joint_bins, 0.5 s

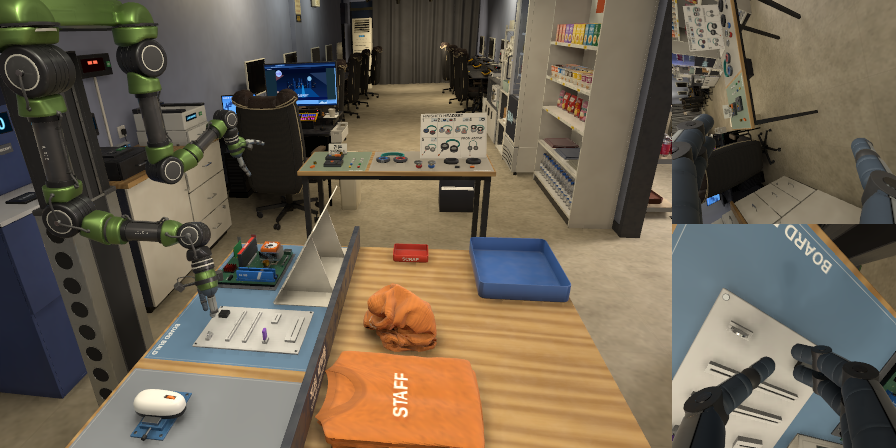R joints -6 -11 96 -22 -71 -118, 397 -194 894, -14 20 -97, -61 75 25, 16, tips 0 -17 146, 12 15 147, -12 16 147. L joints 66 -6 123 0 -106 -1, 265 635 1122, 33 71 -62, -25 -57 -78, 126, tips 0 75 145, 12 -74 147, -12 -74 147. Torso joints 828. Base. Camera 987 -1220 1624, -18 90 -39, 98 17 -5

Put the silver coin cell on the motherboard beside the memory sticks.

143 133 114 136 144 108 32 128 128 128 128 128 128 128 128 128 128 128 128 128 128 128 255 128 128 128 128 128 128 128 128 128 128 128 128 128
